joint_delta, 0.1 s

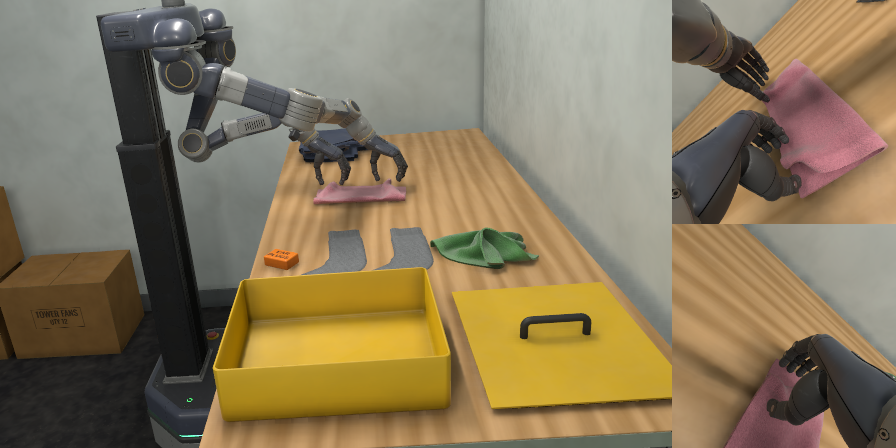R joints -5 67 -94 56 35 -62 78, 583 77 45, -1 0 -100, 100 -1 -1, 48, tips 15 16 124, 21 79 125, 4 78 126, -13 79 122, -28 81 109. L joints 67 -28 -67 111 -17 -63 -14, 409 93 39, 0 -1 -100, -99 12 0, 47, tips 15 -16 124, 21 -78 125, 4 -78 125, -13 -78 121, -28 -80 110. Torso joints 626. Base. Camera 484 -1746 639, -4 93 -38, 100 1 -8

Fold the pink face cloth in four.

R489479498472483525507498t500501500i500499500m500499500r500499500l500500500 L485500525479507530498498t500499500i500501500m500501500r500500500 B500500500
